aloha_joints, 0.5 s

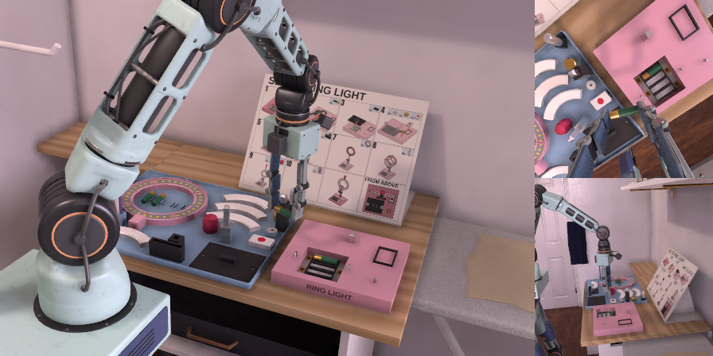R joints 48 28 38 106 -21 52 18, 475 -140 137, 1 1 -100, -31 -95 -1, 49. Torso joints 438. Base. Camera -559 -526 754, 82 34 -45, 41 -91 5
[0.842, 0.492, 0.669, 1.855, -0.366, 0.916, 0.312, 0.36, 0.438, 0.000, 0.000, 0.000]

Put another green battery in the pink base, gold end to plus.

[1.028, 0.617, 0.679, 1.840, -0.497, 0.855, -0.153, 0.29, 0.438, 0.000, 0.000, 0.000]
